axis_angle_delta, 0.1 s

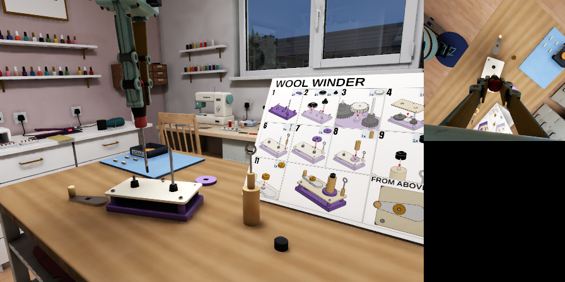R 634 127 245, 0 0 -100, 93 37 0, 31. Base. Camera 208 -296 270, 84 49 -22, 50 -87 -4

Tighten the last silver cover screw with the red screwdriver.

position: 0.8 -0.6 -0.2; rotation: 0.01 -0.02 1.00 20.0; gripper: 0.0
base: 0.0 0.0 0.0
